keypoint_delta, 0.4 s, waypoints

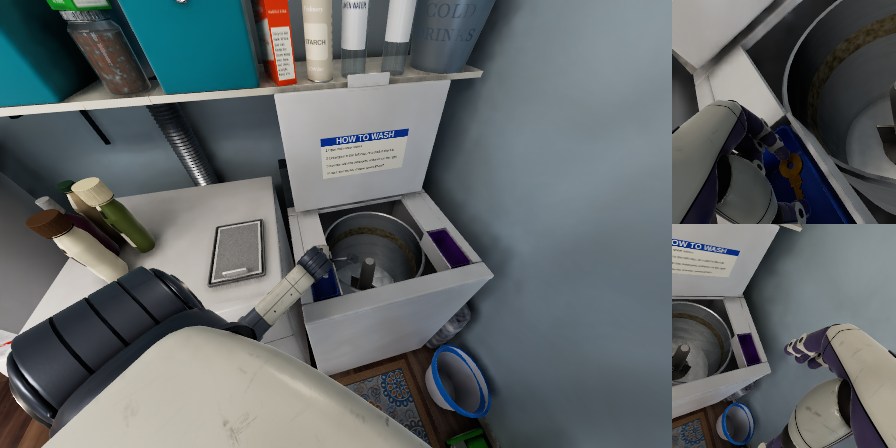R 97 -15 165, 0 100 0, 54 0 84, 96, tips 15 -12 123, 21 106 124, 4 106 125, -13 107 122, -28 104 102. L -37 683 428, 7 100 3, 11 2 -99, 27, tips 15 -15 124, 15 -70 125, 6 -45 63, -10 -43 56, -22 -42 51. Base. Head 33 47. Camera 1646, 0 73 68, 100 0 0

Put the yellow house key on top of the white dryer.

R500500500 L491451499499501514502501484t501492499i501508499m500501501r500500500l501500501 B500500500
